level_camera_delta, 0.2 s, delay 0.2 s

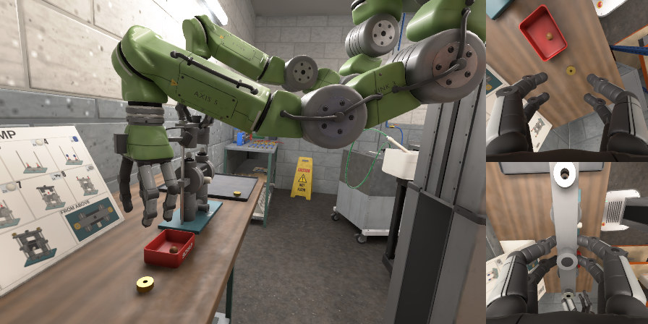R -136 29 732, 0 100 0, 98 0 -19, 23, tips 18 -20 145, 18 20 146, -18 20 146, -18 -19 146. L -160 171 413, 0 100 0, 72 0 -70, 60, tips 18 38 147, 18 -38 147, -18 -38 147, -18 37 146. Base. Camera 318, 1 18 98, 100 -6 0

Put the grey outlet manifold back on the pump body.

R501500499500500500485t500525488i500463480m500464481r500536480 L502564481500436500499i500500500m500500500r500500500 B500500500
